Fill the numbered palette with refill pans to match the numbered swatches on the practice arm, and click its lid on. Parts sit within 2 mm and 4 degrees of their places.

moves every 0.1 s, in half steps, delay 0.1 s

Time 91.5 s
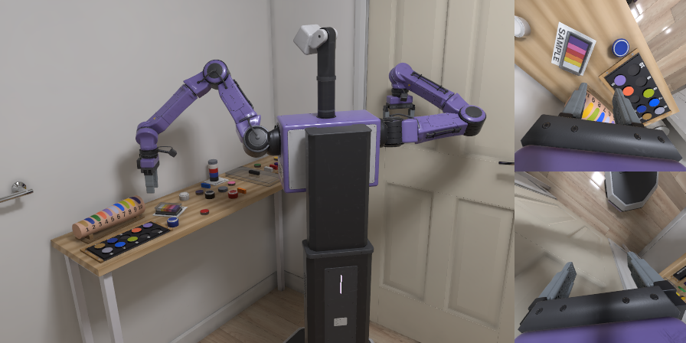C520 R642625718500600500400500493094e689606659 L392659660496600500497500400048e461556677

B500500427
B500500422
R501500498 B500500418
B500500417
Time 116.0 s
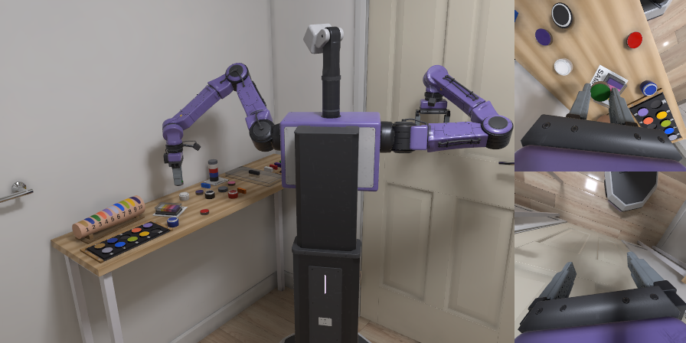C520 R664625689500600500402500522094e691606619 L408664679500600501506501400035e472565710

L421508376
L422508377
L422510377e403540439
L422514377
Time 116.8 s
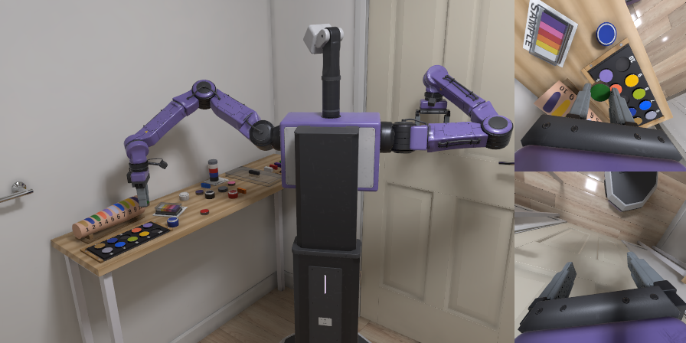C520 R664625689500600500402500522094e691607619 L384668641500600501507501400035e444576691

L425532385e428636438
L441554411e446626442
L462574441e465604454
L479574470e483570471
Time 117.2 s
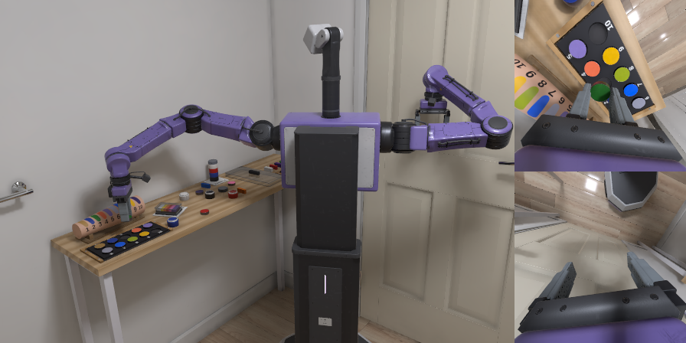C520 R664625689500600500402500522094e691606619 L372676622500600500506500400035e430601679

L491556487
L497532496
hold
hold
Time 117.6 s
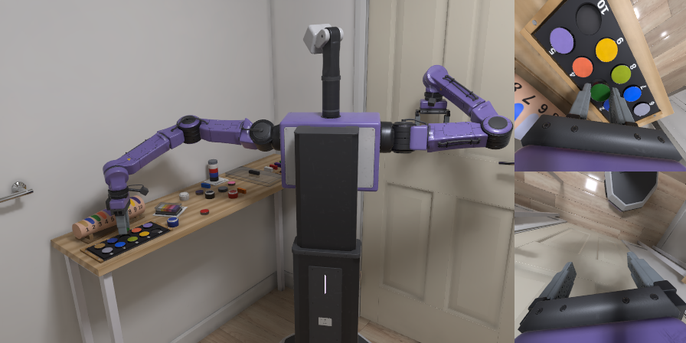C520 R664625689500600500402500522094e691607619 L371684620499600500506500400035e429606677

hold
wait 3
L496506503
L493512505
L493516505
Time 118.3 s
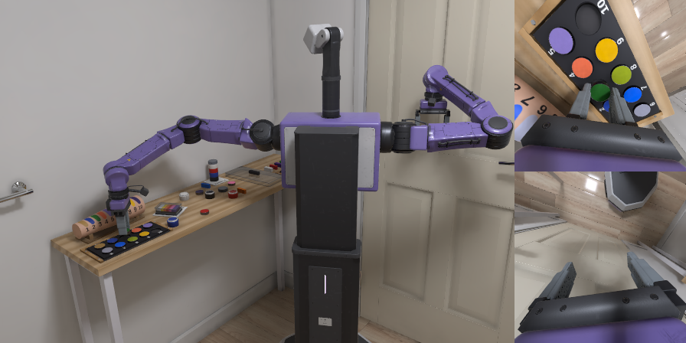C520 R664625689500600500402500522094e691607619 L371684620499600500506500400035e429607677

L495516502
L498516499
L500516500
L502514501
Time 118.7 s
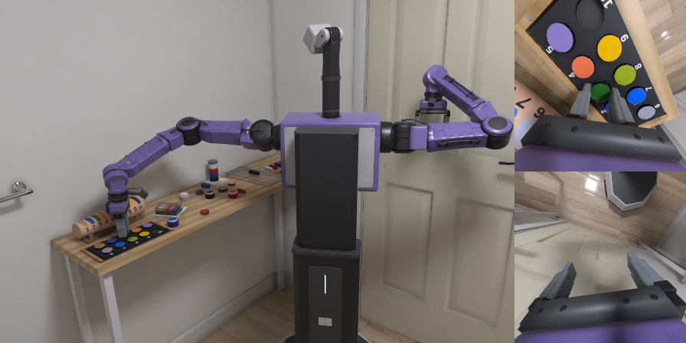C520 R664625689500600500402500522094e691607619 L370687621499600500506500400035e429608676

L500512500500500500510
L500506500500500500509
hold
hold
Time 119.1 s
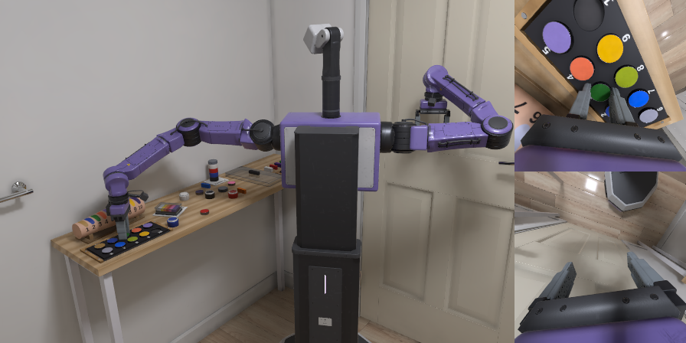C520 R664625689500600500402500522094e691607619 L370689621499600500506500400035e429609676

hold
hold
hold
hold
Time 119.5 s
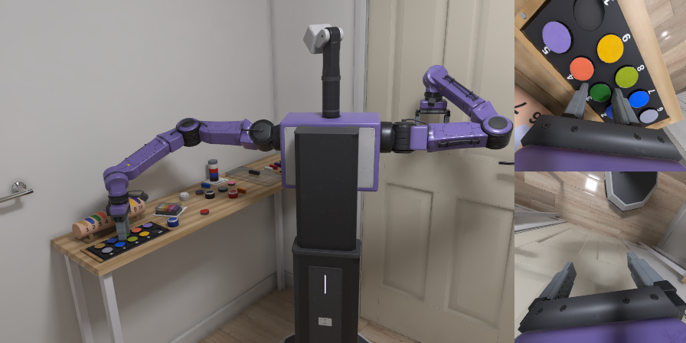C520 R664625689500600500402500522094e691607619 L370689621499600500506500400044e429609676

L500482500
L502462501499500497500
L503430504
L507412512501500498504
L524410543
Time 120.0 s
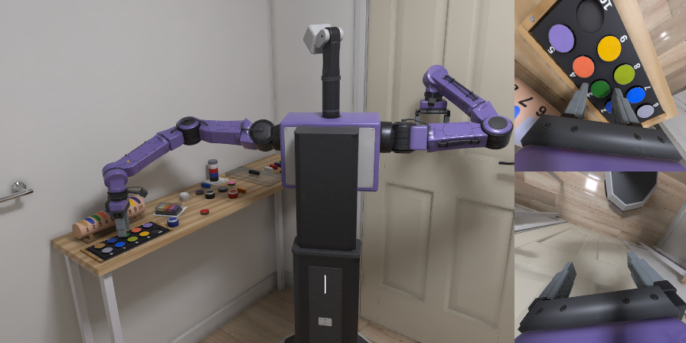C520 R664625689500600500402500522094e691607619 L370684621500600500506500400044e429607677

L542426577
L557444606
L564458619
L567466622
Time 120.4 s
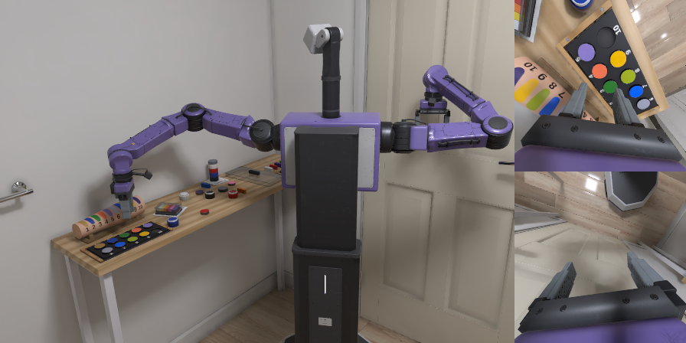C520 R664625689500600500402500522094e691607619 L375671631500600500507500400048e434594687

L567474622
L567484622
L566496624
L568508625e587472572
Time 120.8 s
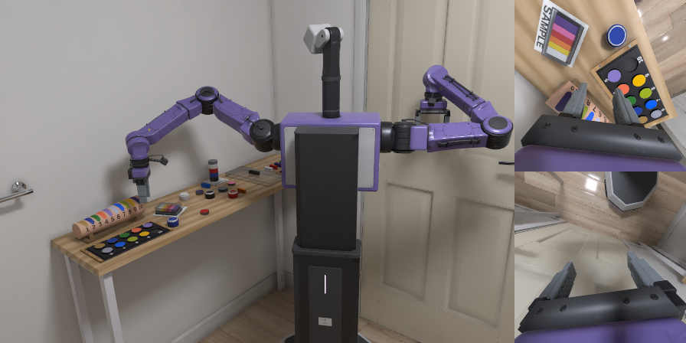C520 R664625689500600500402500522094e691607619 L386665652500600500506500400048e447582702

L568516625e587482567
L567524622e586488560
L567528622e586488551
L566530619e584492546
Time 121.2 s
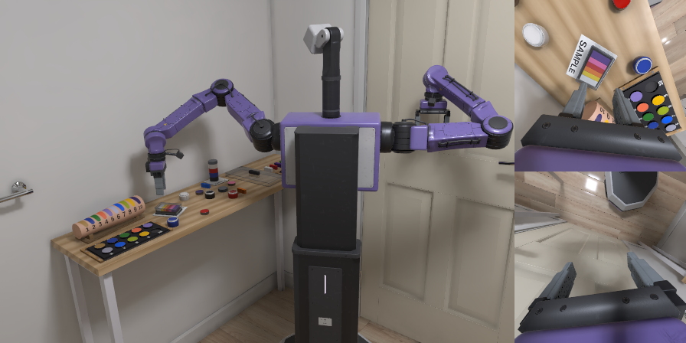C520 R664625689500600500402500522094e691607619 L399668675500600500506500400048e466578716

L565528621e584498542
L565528621
L567526622
L568524620e582500525
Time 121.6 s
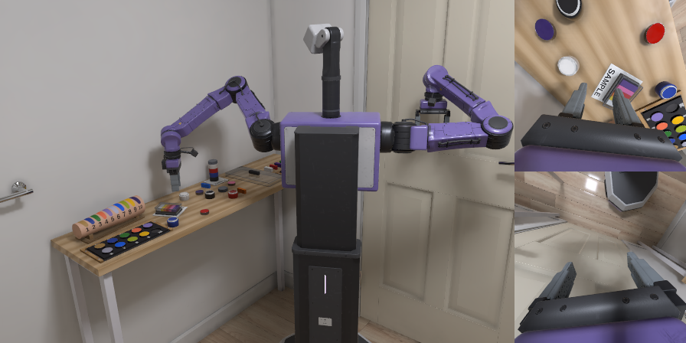C520 R664625689500600500402500522094e691606619 L408672693500600500506500400048e477578722

L566522619e579504521
L561524611e569510518
L554528598e556512514
L540528573
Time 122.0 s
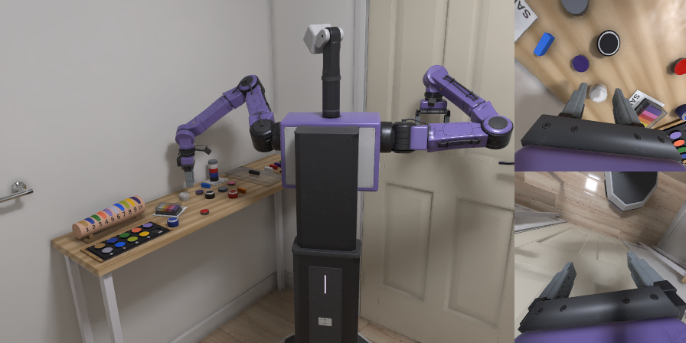C520 R664625689500600500402500522094e691607619 L421677716500600500506500400048e493579726

L525526548
L513516524
L505508509
hold
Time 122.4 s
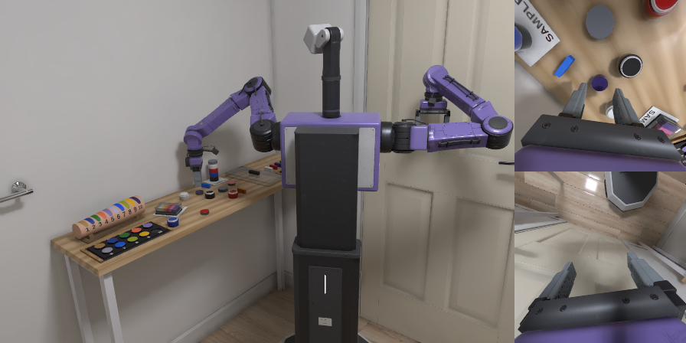C520 R664625689500600500402500522094e691607619 L425681724500600500506500400048e495580727

hold
hold
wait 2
L498522499
L499542497
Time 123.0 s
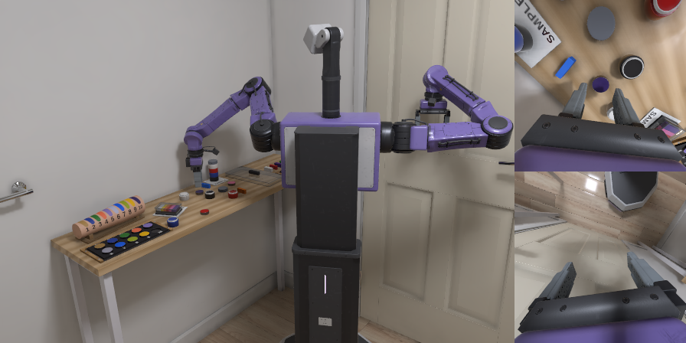C520 R664625689500600500402500522094e691607619 L425681724500600500506500400048e495580727

L499554497
L498546499
L498530499
hold
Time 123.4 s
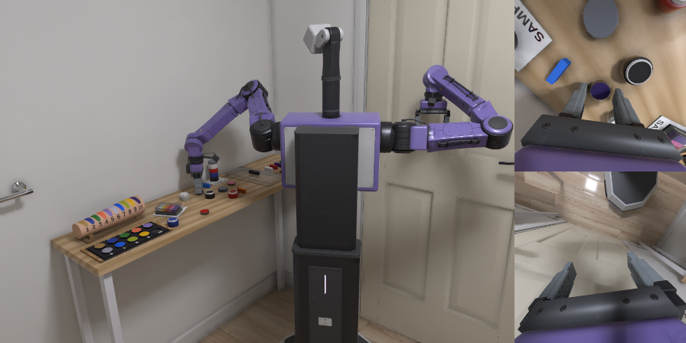C520 R664625689500600500402500522094e691607619 L425689724501600500506500400048e492584728

hold
L502498501500500500482
Le505506503
L500500500
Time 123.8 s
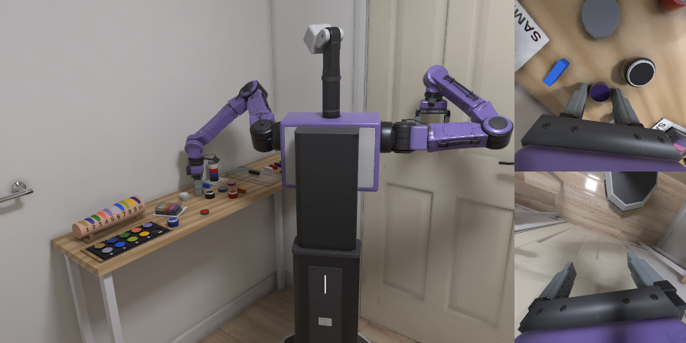C520 R664625689500600500402500522094e691607619 L425690724500600500506500400035e491584729

hold
hold
L500500500500500500494
hold
L500500500
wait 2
L500484500
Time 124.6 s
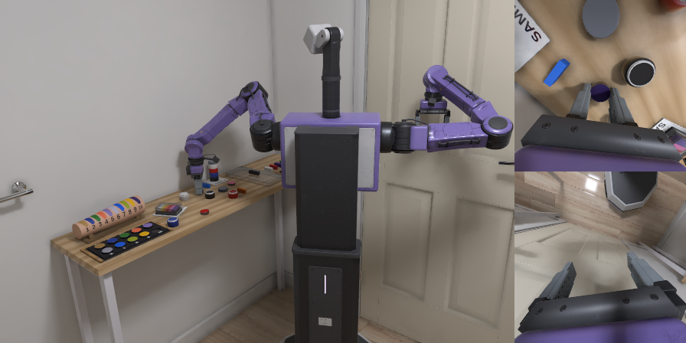C520 R664625689500600500402500522094e691607619 L425690724501600500506500400035e492585729

L499464497499500502500
L496436489
L494420477e520460483
L483426445e502464483
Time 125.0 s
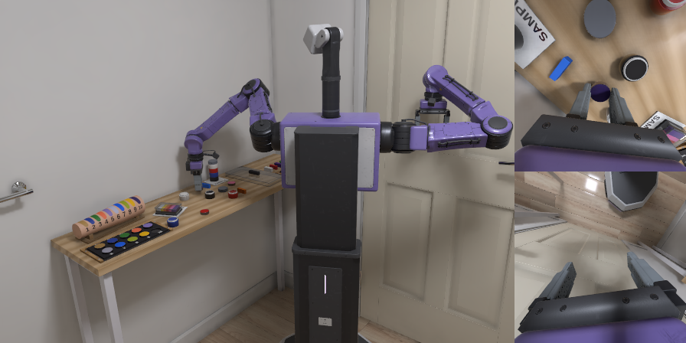C520 R664625690500600500402500522094e691607619 L424683723500600500506500400035e494582728

L474446413e479472483
L464468388e456480485
L460480378e443488485
L459488375e435494483
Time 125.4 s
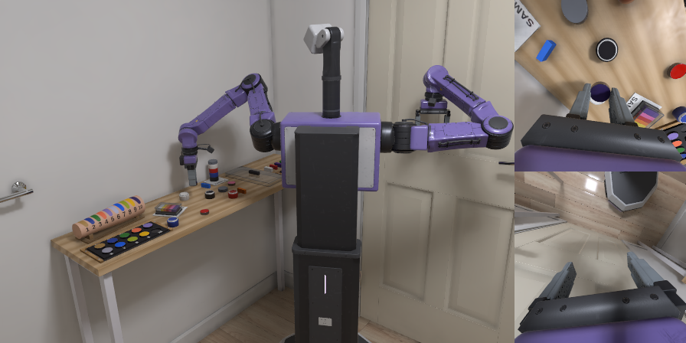C520 R664625689500600500402500522094e691607619 L420674709500600500506500400035e492576725

L462490374e429500481
L464494375e424504478
L462494374e419506474
L459498375e415510469
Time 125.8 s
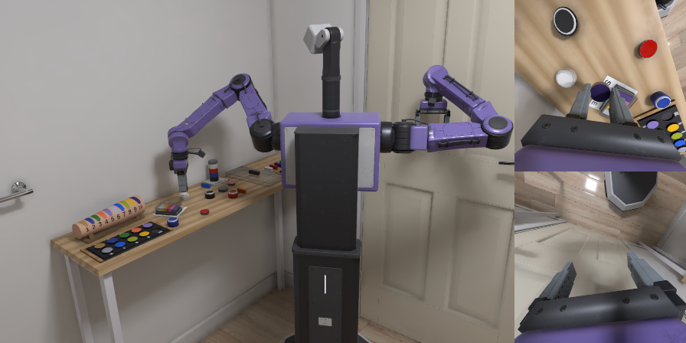C520 R664625689500600500402500522094e691607619 L414673688500600500506500400035e480576722

L459500375e413514464
L461504376e412516457
L462504374e412522452
L462506374e411528445
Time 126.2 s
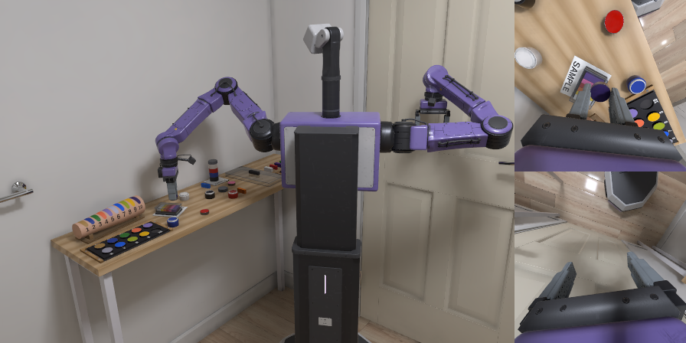C520 R664625689500600500402500522094e691606619 L407673666500600500506500400035e465578715

L462508374e415534442
L461514376
L462520379
L466534396
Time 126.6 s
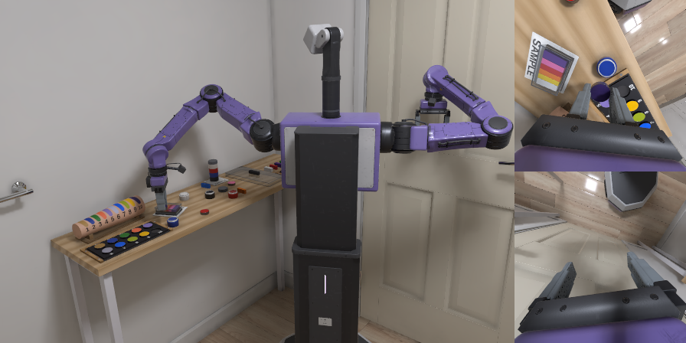C520 R664625689500600500402500522094e691607619 L400674645500600500506500400035e450583705

L474548418
L485550450
L492544476
L496526494
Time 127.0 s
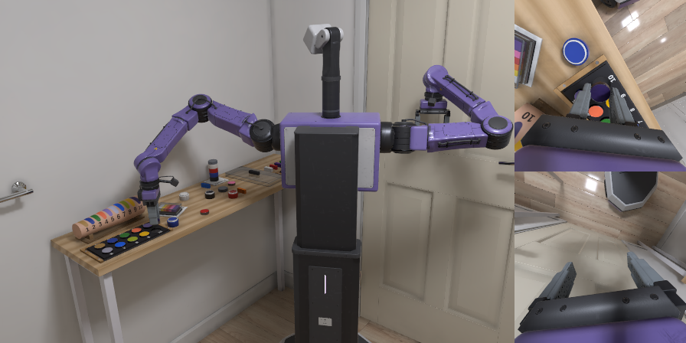C520 R664625689500600500402500522094e691607619 L396682632500600500506500400035e439590695

L500512500
hold
hold
hold
hold
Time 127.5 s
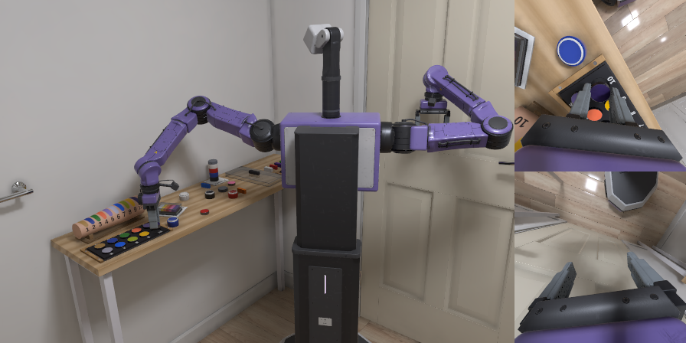C520 R664625689500600500402500522094e691607619 L396684631500600500506500400035e438591694

hold
L500510500
L500518500
L500524500
L500522500
L500518500
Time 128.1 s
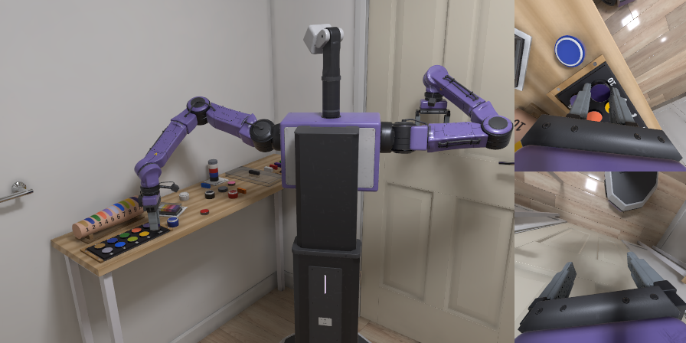C520 R664625689500600500402500522094e691607619 L396687631500600500506500400035e438592693

L500512500500500500510
L500506500500500500509
hold
hold
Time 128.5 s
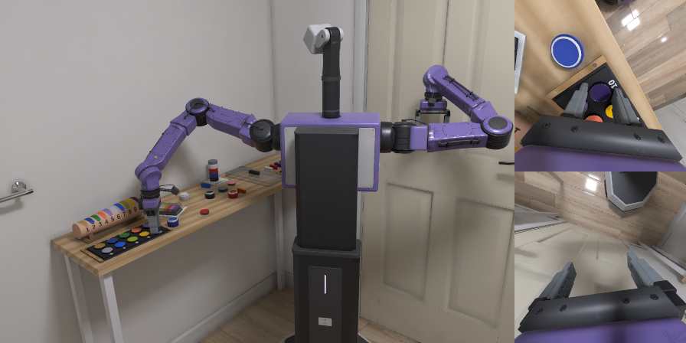C520 R664625689500600500402500522094e691607619 L396689631500600500506500400044e437593692

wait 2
L502482501
L504462504
L514442520500496500500
L530434544500492500534
